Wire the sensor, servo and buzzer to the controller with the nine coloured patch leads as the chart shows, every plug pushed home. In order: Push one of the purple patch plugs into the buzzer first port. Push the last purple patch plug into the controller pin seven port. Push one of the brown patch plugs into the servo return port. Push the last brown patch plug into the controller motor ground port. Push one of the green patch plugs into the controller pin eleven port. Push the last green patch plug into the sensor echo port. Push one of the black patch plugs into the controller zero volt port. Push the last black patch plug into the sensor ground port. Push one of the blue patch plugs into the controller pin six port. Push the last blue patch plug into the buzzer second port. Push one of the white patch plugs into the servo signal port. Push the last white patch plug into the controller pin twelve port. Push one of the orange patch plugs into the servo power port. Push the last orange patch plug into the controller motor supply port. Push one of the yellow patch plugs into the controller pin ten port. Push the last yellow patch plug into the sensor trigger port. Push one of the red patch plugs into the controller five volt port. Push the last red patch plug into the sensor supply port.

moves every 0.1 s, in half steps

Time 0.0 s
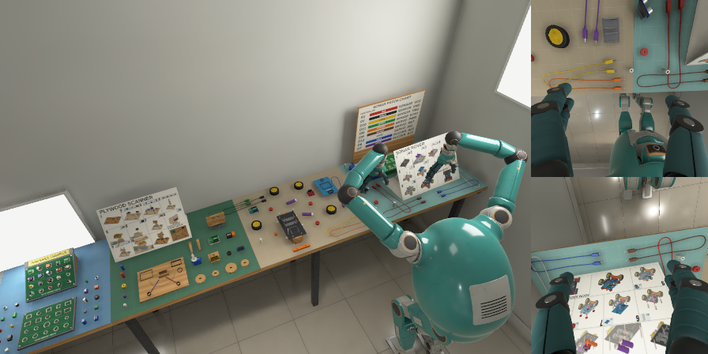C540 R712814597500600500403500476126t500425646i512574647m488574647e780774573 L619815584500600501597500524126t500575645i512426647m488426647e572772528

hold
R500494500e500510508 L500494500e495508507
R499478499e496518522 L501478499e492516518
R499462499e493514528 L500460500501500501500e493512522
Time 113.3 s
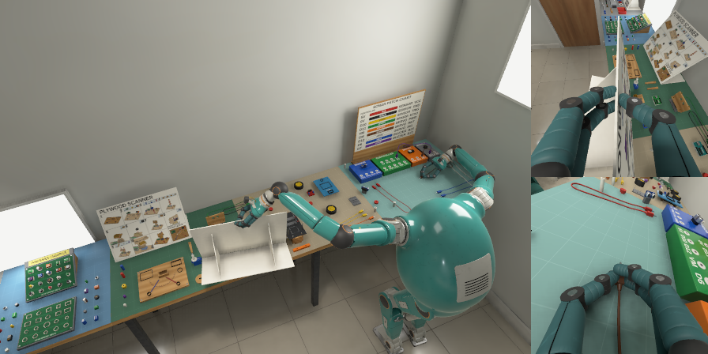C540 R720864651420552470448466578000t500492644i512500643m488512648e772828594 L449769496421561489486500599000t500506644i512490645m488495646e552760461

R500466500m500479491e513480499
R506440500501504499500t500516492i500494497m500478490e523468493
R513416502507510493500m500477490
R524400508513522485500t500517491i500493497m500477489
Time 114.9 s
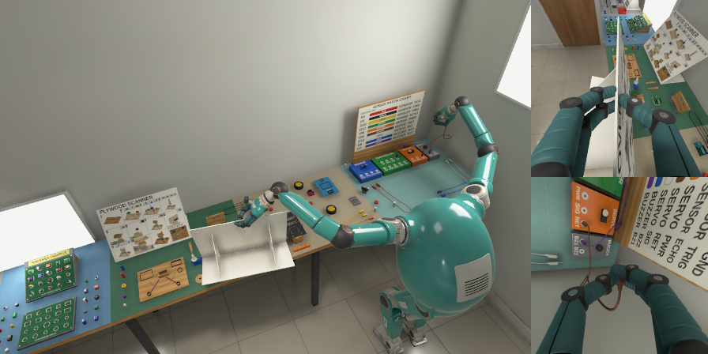C540 R741796694486584553447449568000t500493643i512496641m488512648e767788603 L449769496421561489486500599000t500506644i512490645m488495646e552760461

R490496563514422450500
R483514550512418454500
R477524540513418458500
R470528530515418460500
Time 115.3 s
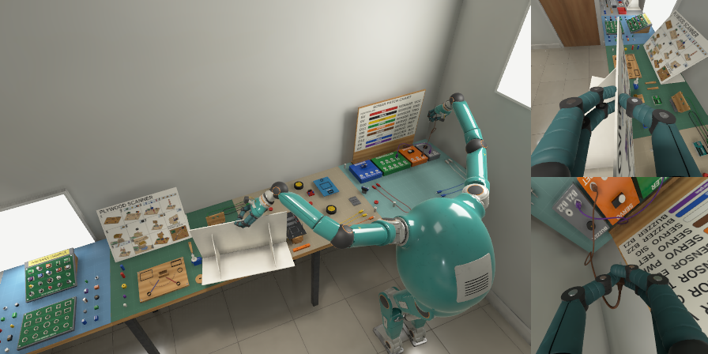C540 R738797705483584552406470518000t500493643i512496641m488512648e753783609 L449769496421561489486500599000t500506644i512490645m488495646e552760461

R462530521515416462500
R458532511516416467500
R453536502517414471500
R445544493517414474500
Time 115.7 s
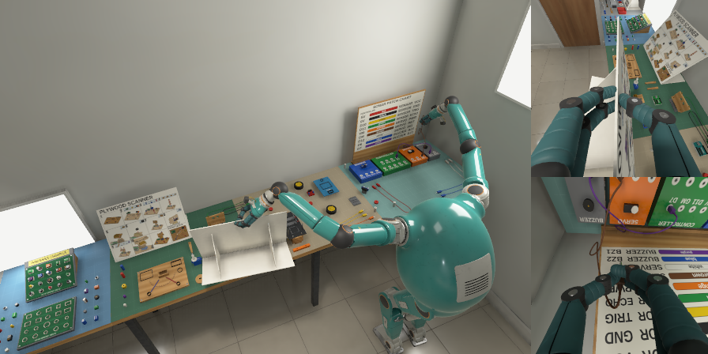C540 R727805707471584546415499448000t500493643i512496641m488512648e748785611 L449769496421561489486500599000t500506644i512490645m488495646e552760461

R432552481515416478500
R419558473512424486500
R411564470506438495500t500526484m500466480
R408568467501456499500e497546503
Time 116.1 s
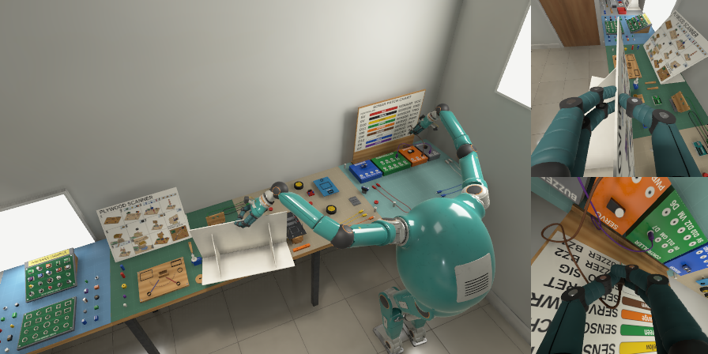C540 R709818702457584534452510413000t500493644i512496641m488511648e746794613 L449769496421561489486500599000t500506644i512490645m488495646e552760461

R404572463500472500500e506550500
R410572460500494500500
R413574457499518501500
R427574458499538501500
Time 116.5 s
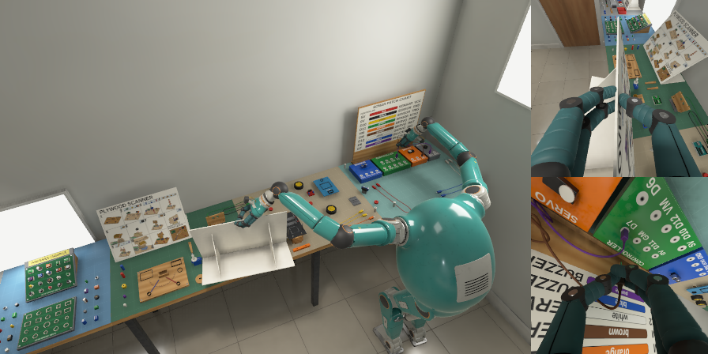C540 R691832694457584533453510412000t500493644i512496641m488511648e749806612 L449769496421561489487500599000t500506644i512490645m488495646e552760461

R447570465500550503500
R467562476500552503500
R486548488499540501500
R496532496499526501500
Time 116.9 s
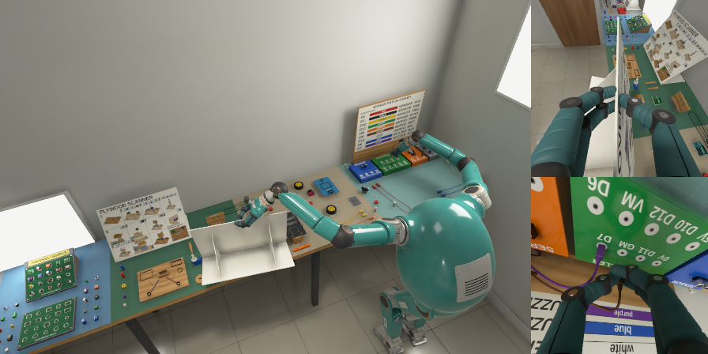C540 R683847689471584546425510435000t500493644i512496641m488511648e751813610 L449769496421561489486500599000t500506644i512490645m488495646e552760461

hold
R503502500500504500500t500525485m500466479
hold
R500500500
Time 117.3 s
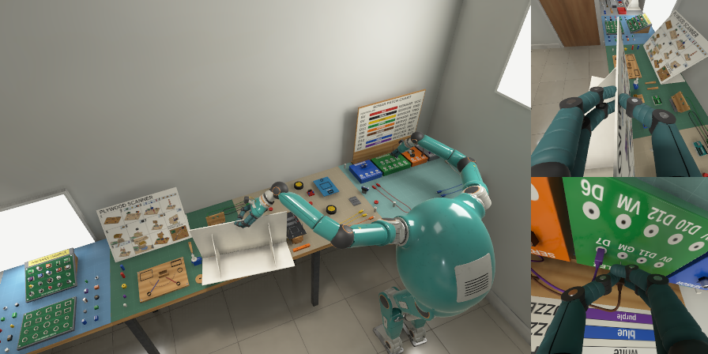C540 R684847689473584547422510438000t500493644i512496641m488511648e751814610 L449769496421561489486500599000t500506644i512490645m488495646e552760461

hold
R500504500
R501510499499500501500
R501514499497500503500
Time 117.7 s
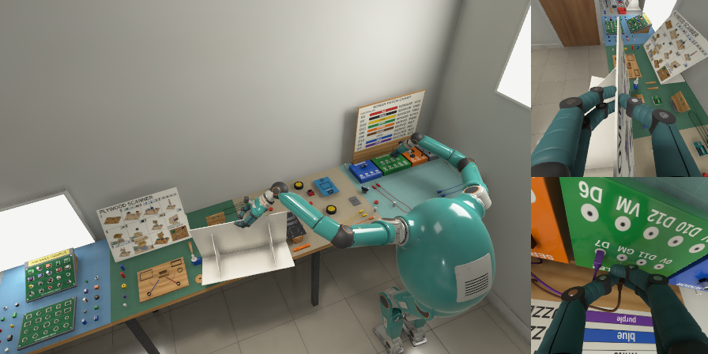C540 R684849689472584547422509438000t500493644i512496641m488511648e751815610 L449769496421561489486500599000t500506644i512490645m488495646e552760461

R500514500
R500512500
R500512500
R500510500
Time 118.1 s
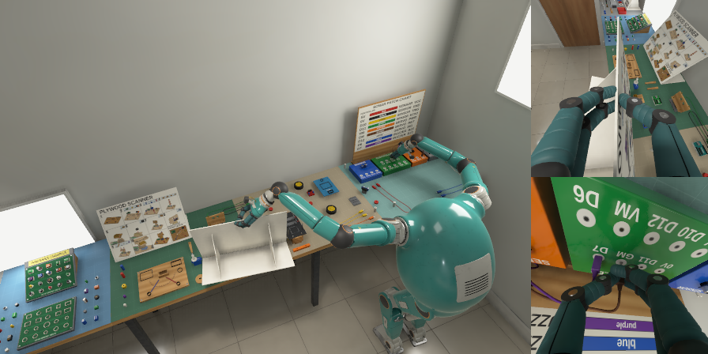C540 R683851689472584546422508438000t500493644i512496641m488511648e751816609 L449769496421561489486500599000t500506644i512490645m488495646e552760461

R501508499
R501508499
hold
hold
R501514501
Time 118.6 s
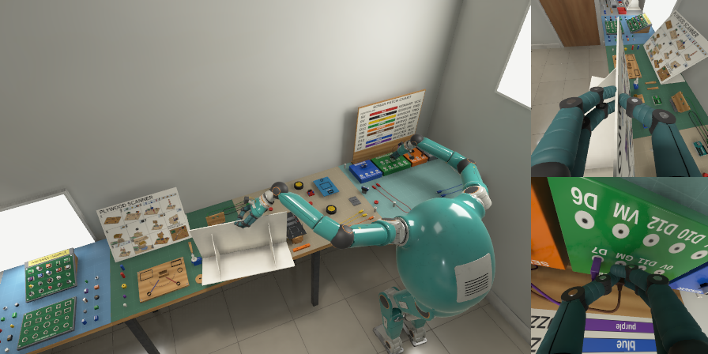C540 R683852689471584547422508438000t500493644i512496641m488511647e752817609 L449769496421561489486500599000t500506644i512490645m488495646e552760461

R501522501
R503528500t500525486m500465479
R503528500
R504534502
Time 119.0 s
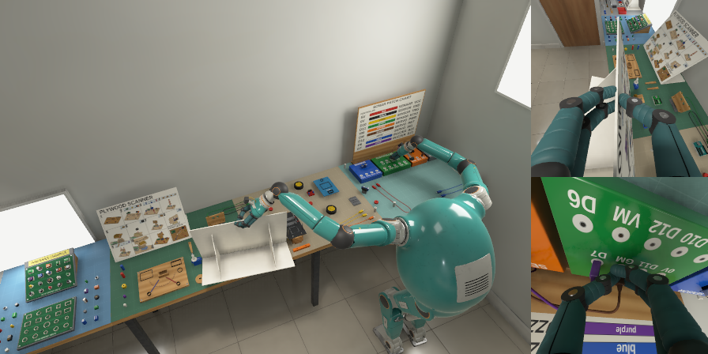C540 R683854689471583547422508438000t500493644i512496641m488511647e752818609 L449769496421561489486500599000t500506644i512490645m488495646e552760461

R503538503
R503532503t500528481m500470484
R503532503496500498500
hold
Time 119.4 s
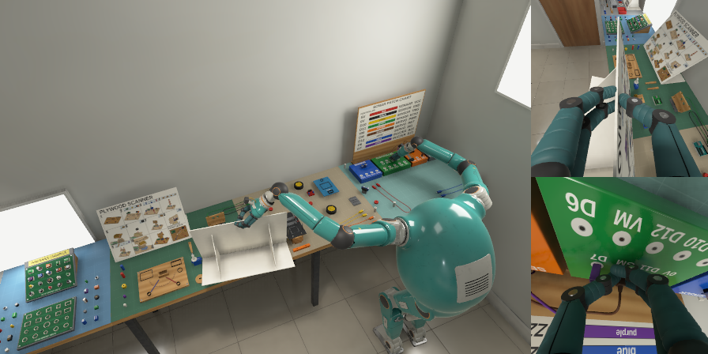C540 R684855689470583548422508438000t500494643i512496641m488512648e752819609 L449769496421561490487500599000t500506644i512490645m488495646e552760461

hold
hold
R501528499
R501522499
